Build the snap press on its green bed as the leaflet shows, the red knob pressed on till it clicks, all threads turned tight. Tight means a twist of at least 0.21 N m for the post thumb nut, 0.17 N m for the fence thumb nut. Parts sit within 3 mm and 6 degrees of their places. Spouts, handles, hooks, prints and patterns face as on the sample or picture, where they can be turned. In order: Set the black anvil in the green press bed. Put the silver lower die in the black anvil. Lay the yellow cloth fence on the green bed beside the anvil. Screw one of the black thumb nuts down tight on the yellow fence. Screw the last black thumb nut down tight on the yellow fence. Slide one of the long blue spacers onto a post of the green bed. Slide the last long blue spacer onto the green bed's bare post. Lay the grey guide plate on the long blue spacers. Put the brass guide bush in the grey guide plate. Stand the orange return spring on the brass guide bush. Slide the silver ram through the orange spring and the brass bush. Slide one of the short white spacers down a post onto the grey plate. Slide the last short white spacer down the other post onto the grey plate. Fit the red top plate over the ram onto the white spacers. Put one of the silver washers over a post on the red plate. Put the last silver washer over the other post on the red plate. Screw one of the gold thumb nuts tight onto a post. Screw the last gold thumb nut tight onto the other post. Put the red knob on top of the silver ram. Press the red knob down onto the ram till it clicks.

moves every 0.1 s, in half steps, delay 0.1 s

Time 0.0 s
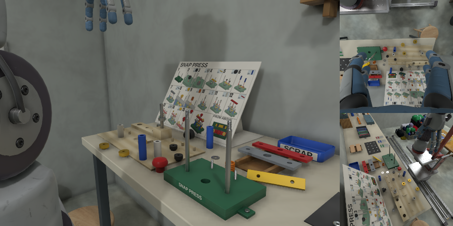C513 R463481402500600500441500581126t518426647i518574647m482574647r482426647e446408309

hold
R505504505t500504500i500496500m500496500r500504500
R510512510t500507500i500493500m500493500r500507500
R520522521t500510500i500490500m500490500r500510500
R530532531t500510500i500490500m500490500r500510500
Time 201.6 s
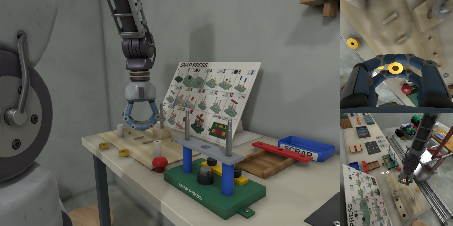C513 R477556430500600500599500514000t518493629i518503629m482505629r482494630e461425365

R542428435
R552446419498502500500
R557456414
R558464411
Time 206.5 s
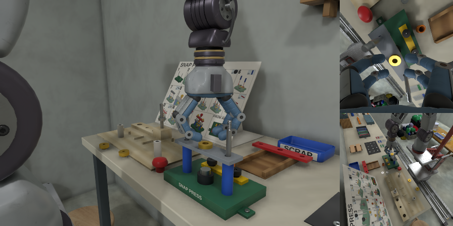C513 R518542368499600497599502516037t519472631i518524631m482525631r482476630e468412327

R523462524496442499500
R530484529495438497500t500501500
R532508530495436497500
R530520529497438496500
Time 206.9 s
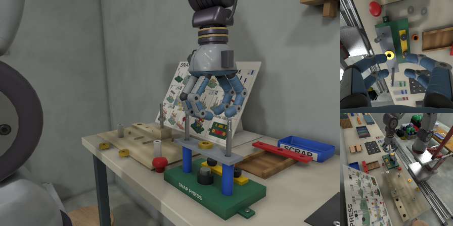C513 R523533373502600495586501551034t519475631i518525631m482525631r482475630e466411327

R528528527497438496500
R527532525497438496500
R527534523497436496500
R525534522499438496500
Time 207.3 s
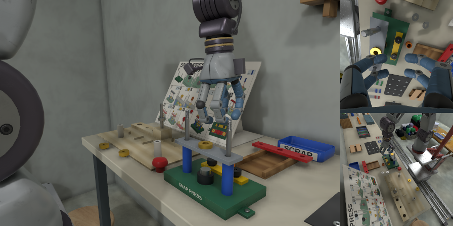C513 R529538378506600494557501582033t519475631i518525631m482525631r482475630e472414333

R525534524501438494500
R525536524501438494500
R525540522499438494500
R525544524501438496500
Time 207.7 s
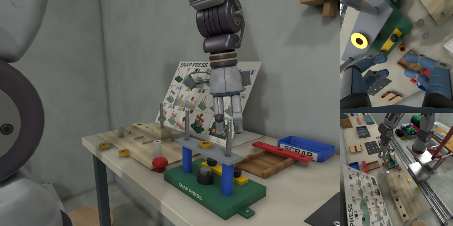C513 R534546383511599498516500599033t519475631i518525631m482525631r482475630e477417338

R525548524501446496500
R525552522501460496500
R519548517502478498500
R510536510500490500500
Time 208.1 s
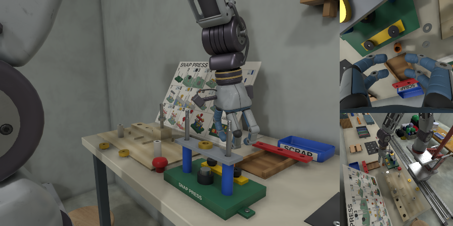C513 R539555388514599503479500598033t519475631i518525631m482525631r482475630e484421344

R503520504500498500500
hold
hold
hold
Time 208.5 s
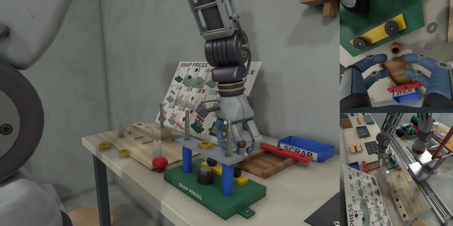C513 R540560389514599503475500597033t519475631i518525631m482525631r482475630e488424347

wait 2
R500512500
R500522500
R500534500
R500536498
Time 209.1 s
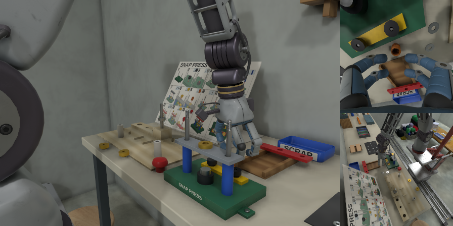C513 R540562389514599503476500597033t519475631i518525631m482525631r482475630e489425348

R500532500
R500520500
hold
hold
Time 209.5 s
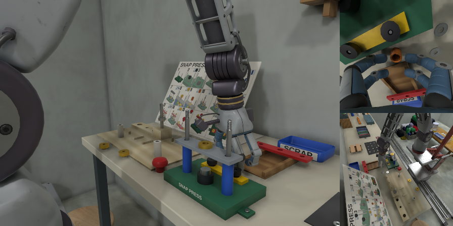C513 R540568389514599503475500597033t519475631i518525631m482525631r482475630e492428351

hold
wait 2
R500502500t500503500i500496500m500497500r500503500
Rt500505500i500495500m500495500r500505500
Ri500495500
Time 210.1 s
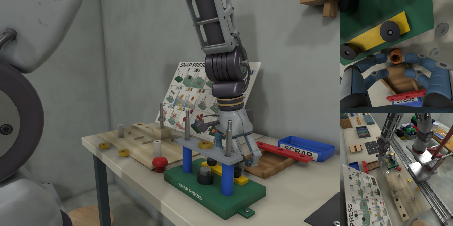C513 R540569389514599504476500597032t519476631i518524631m482524631r482476630e492428351

Rt500503500i500495500m500495500r500505500
Rt500502500i500495500m500495500r500505500
Rt500502500i500495500m500495500r500505500
Rt500498499i500500499m500495500r500505500
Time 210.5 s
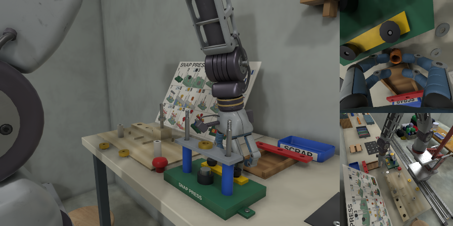C513 R540569389514599504476500597022t519480631i518518631m482518631r482482630e492428351

Ri500501499m500495500r500505500
Rm500495500r500505500
Rm500495500r500505500
Rm500495500r500505500
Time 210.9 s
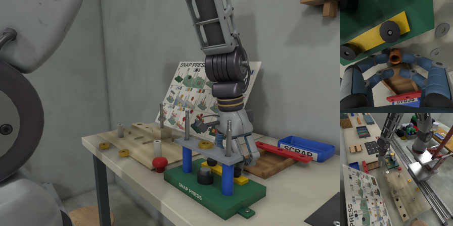C513 R540569389514599504476500597024t519478630i518519630m482513631r482488630e492428351

Rm500495500r500505500
Rm500495500r500505500
Rt500504500i500498499m500499499r500501499
Rt500507499i500494498m500495497r500504497
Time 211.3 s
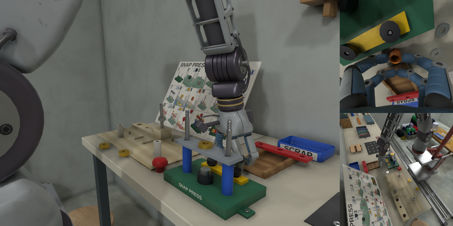C513 R540569389514599504476500597024t519478630i518519630m482507631r482493631e492428351

Rt500505501i500497501m500497500r500503500
Rt500503499i500497499m500497499r500503499
Rt500505498i500493497m500493497r500507497
Rt500507496i500489494m500490493r500510493
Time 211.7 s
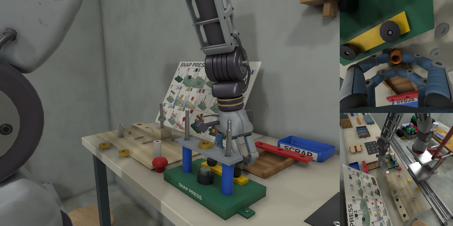C513 R540569389514599504475500597020t519482631i518518631m482506631r482493631e492428351

hold
Rt500508496i500488495m500489493r500511494
R500492498m500489494
R500478498
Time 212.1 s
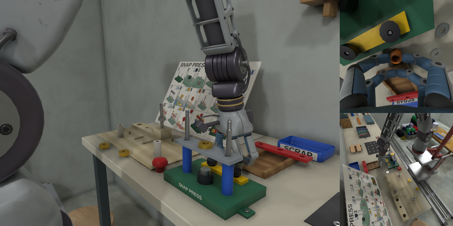C513 R540569389514599504476500597018t519483630i518517630m482505630r482495630e492428351

R497456496500504498500
R493436493500514498500
R487420486500528500500
R481414477500546500500
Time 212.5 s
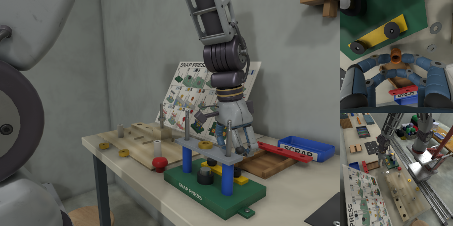C513 R539561388515599503479500598018t519483631i518517630m482505630r482495630e488424347

R473416466500558500500
R465422458500564500500
R460430451500566502500
R455438446500564502500
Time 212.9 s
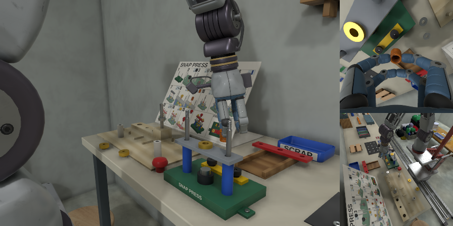C513 R534544382515599498516500599018t519483631i518517630m482505630r482495630e476416337

R455450444500556500500
R457466445498542500500
R463490454498528500500
R473518466500514502500
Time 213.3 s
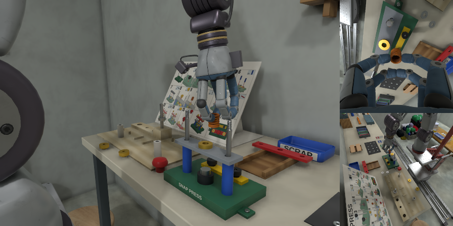C513 R525534371513599492552500586018t519483631i518517630m482505630r482495630e464411326

R484532479500506500500
R492532489
R497520496498500500500
R500510500
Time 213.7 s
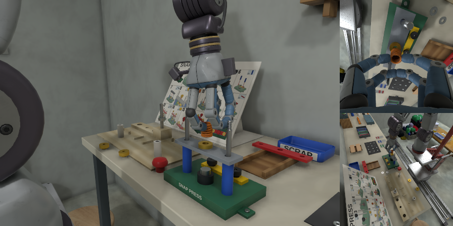C513 R521538366513599491558500582018t519483631i518517630m482505630r482495630e463410325

hold
hold
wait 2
R500502500502500500500
R500504500
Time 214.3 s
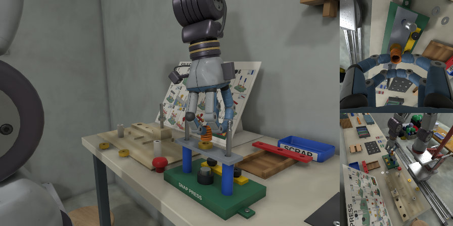C513 R521540365512599491557500582018t519483631i518517630m482505630r482495630e464411326

R498508500
R498508502502500502500
R498510502
R500510500
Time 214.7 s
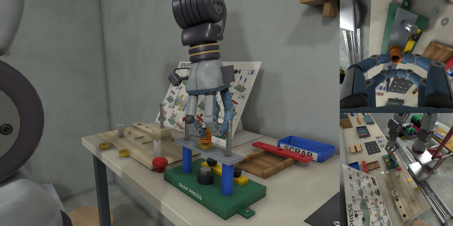C513 R521541366512599493557499582018t519483631i518517630m482505630r482495630e465411326

R500510500
R500500500
hold
hold
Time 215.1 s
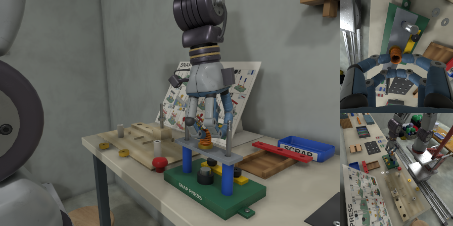C513 R521542366512599493557499582018t519483630i518517630m482505630r482495630e466411326

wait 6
R500500498
R499500496
hold
hold
hold
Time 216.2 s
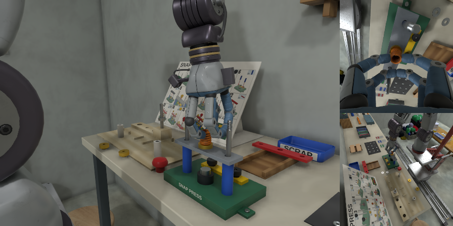C513 R521542365512599493557499582018t519483630i518517630m482505630r482495630e465411326

R500498500t500504498i500494498m500494497r500506497
Rt500500499i500499500m500499500r500501500
Rt500499500i500501500m500501500r500499500
hold
Rt500499500i500501499m500501499r500499499
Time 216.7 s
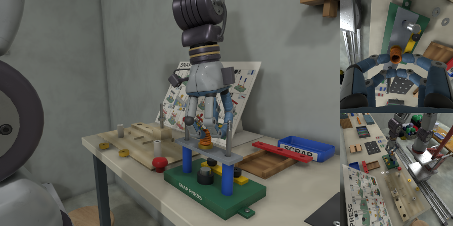C513 R521542365512599493557499582021t519481631i518519631m482507631r482493631e465411326

hold
Rt500495500i500505500m500504500r500496500
Rt500493500i500508500m500511500r500489500
Ri500508500m500515500r500485500
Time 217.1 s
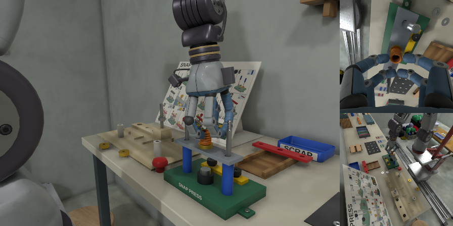C513 R521542365512599493557499582027t519478631i518521631m482509631r482491630e465411326

Rt500498500i500504500
R498490500t500501500i500501500
R498474502t500502500i500498500
R496452511
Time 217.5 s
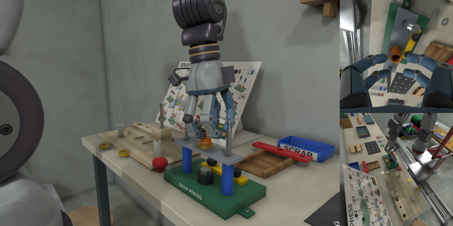C513 R521540365512599493557499582036t519475631i518527631m482523631r482478630e465411326

R494436522t500501500i500497500
R486432545
R479442571500500502500
R473464595503500504500
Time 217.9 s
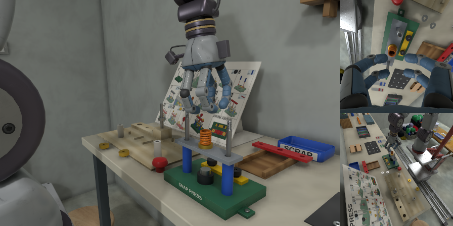C513 R519528372512599493557499582032t519476631i518524630m482523631r482477630e459409322

R470486608503500506500
R469502612503500507500
R467510612503500507500
R469512612505500505500
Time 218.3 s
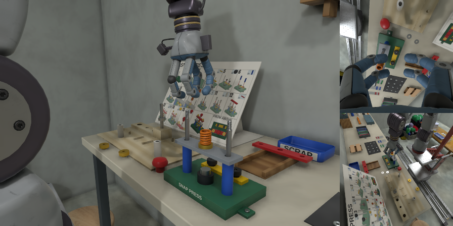C513 R514525390509599494558500582031t519476631i518524630m482523631r482477630e462411330

R469512614505500505500
R469512612505500505500
R467512612505500507500
R467512612
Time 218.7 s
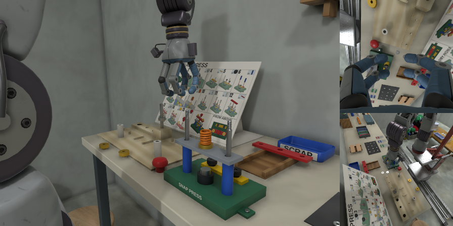C513 R506528416505600497558500582031t519476631i518524630m482523631r482477630e465416344

R469512612505500505500
R469514612505500505500
R470516610
R472524599503500504500
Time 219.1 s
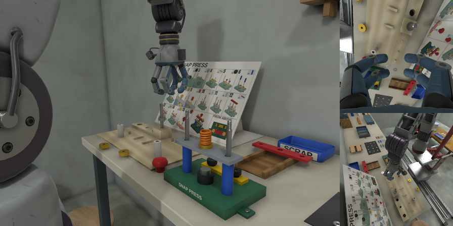C513 R500531439501600499558500582031t519476631i518524630m482523631r482477630e467423359

R477530580
R484532554
R490528531
R498518511
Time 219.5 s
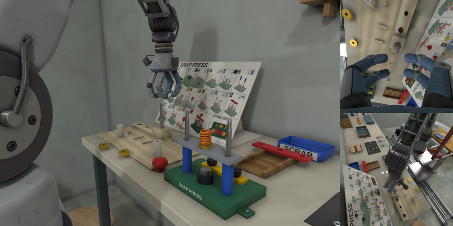C513 R495536453500600499558500582031t519476631i518524630m482523631r482477630e468431372

R500508502
hold
hold
hold
R500508500t500502500i500498500m500498500r500502500
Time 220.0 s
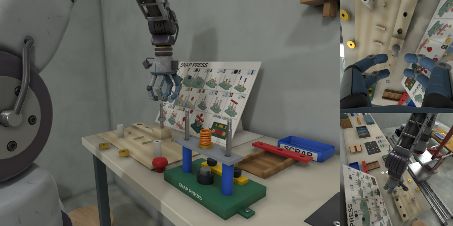C513 R495538454500600500558500582031t519476631i518524630m482523631r482477630e468433374

R502518498t500501499i500498499m500497499
R502530498t500503499i500494498m500494498r500506498
R502536498t500499500i500500501m500499500r500500501
R502536500t500502499i500497499m500497499r500503499
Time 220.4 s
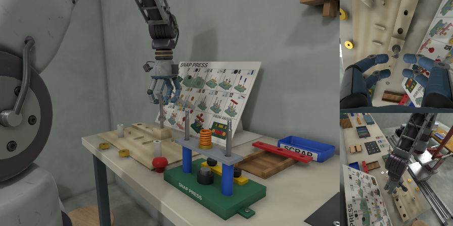C513 R495541454500600500558500582027t519478630i518521630m482520630r482479630e469433374

R502532500t500500501i500501501m500502501r500498501
R500522500
R500516500
hold
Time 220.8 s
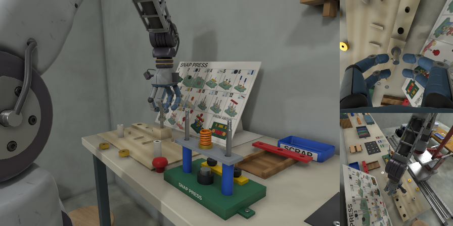C513 R496548454500600500558500582026t519478631i518520630m482520630r482479630e470436377

hold
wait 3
Rt500505500i500497500m500497500r500503500
R500502500t500506500i500495500m500495500r500505500
hold
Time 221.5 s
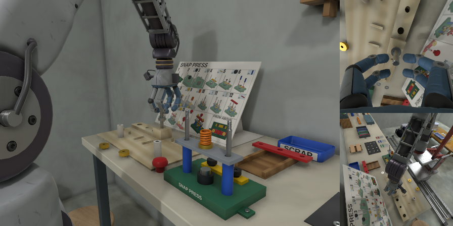C513 R496548454500600500558500582025t519479631i518520630m482520630r482479631e470436377

Rt500503500i500495500m500495500r500505500
Rt500502500i500495500m500495500r500505500
Rt500503500i500495500m500495500r500505500
Rt500503500i500495500m500495500r500505500
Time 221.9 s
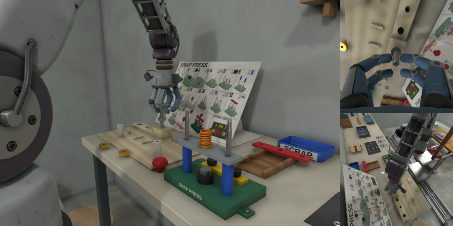C513 R496549454500600500558500582013t519485631i518514630m482514631r482485631e470436377

Rt500504500i500495500m500495500r500505500
Rt500499499i500501500m500495500r500505500
Rm500495500r500505500
Rt500501499i500499499m500498500r500502500
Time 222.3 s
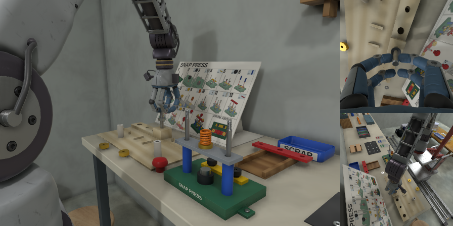C513 R496549454500600500558500582009t519487631i518512631m482509631r482491631e470436377

Rt500505498i500493497m500497497r500503497
Rt500508496i500488494m500492494r500508494
Rt500509495i500486492m500489492r500511492
Ri500487493m500490494r500510494
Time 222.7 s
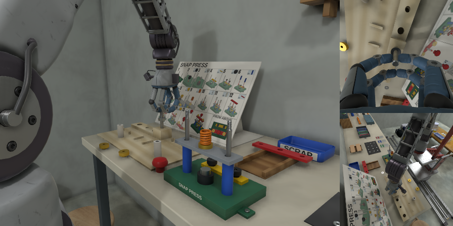C513 R496549454500600500558500582007t519487630i518511630m482506629r482494629e470436377

Ri500487493
hold
R500492500
R500478500
R500456500
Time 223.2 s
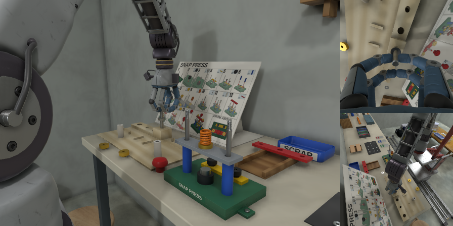C513 R496548454500600500558500582006t519488630i518510631m482506629r482494629e470436377

R498434498
R500414492
R506402478
R514408457
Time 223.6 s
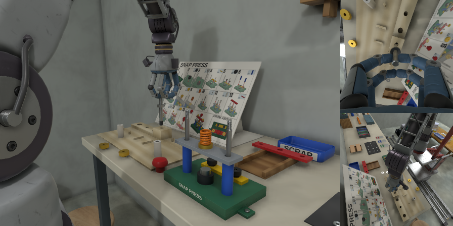C513 R496534453500600500558500582006t519488630i518510631m482506629r482494629e468432372

R519424431
R526444412
R528458401
R531468396
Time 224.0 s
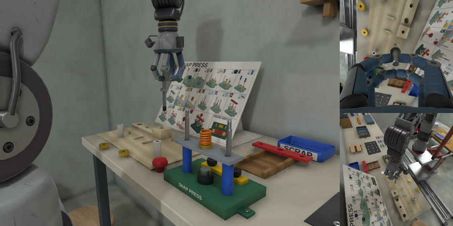C513 R500520438500600500558500582006t519488630i518510631m482506629r482494629e466422359

R531472394
R531472396
R529470395
R529470395498498500500
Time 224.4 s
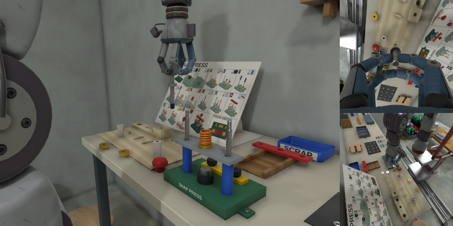C513 R506514417500600501558499582006t519488630i518510631m482506629r482494629e464415343

R531472394
R531472396
R531472396
R531472396
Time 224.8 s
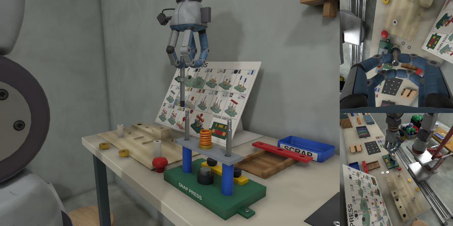C513 R511509399500600500557500582006t519488630i518510631m482506629r482494629e460410328

R531472394
R527480399
R525494410
R521518427
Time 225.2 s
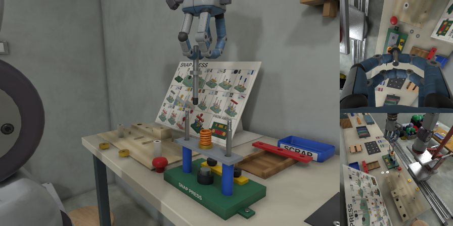C513 R518504375500600500557500582006t519488630i518510631m482506629r482494629e453408316

R515538450
R509546472
R504538489
R502522498
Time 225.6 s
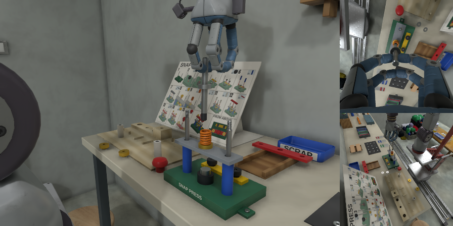C513 R521511366500600500557500582006t519488630i518510631m482506629r482494629e452408314

hold
R500500500
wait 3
R500502500502500500500
R502506498504500499500
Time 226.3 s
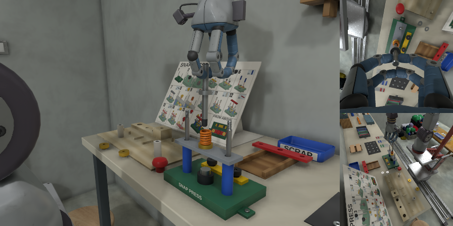C513 R521513366500600500557500582006t519488630i518510631m482506629r482494629e453408314

R502510498504500497500
R502512498
R500512500
R500512500
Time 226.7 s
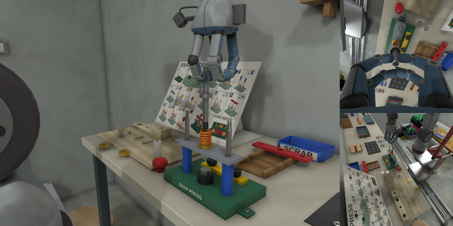C513 R521515366501600502557498582006t519488630i518510631m482506629r482494629e453408314

R500510500
R500510500
R500510500
R500512500
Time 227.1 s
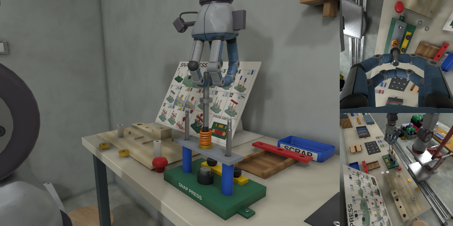C513 R521517366501600501557498582006t519488630i518510631m482506629r482494629e454408315

R500512500
R500510500
R500510500
R500510500
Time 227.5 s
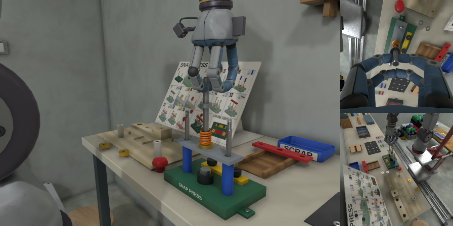C513 R521519366501600501557498582006t519488630i518510631m482506629r482494629e455408316

R500512500
R500512500
R500512500
R500510500
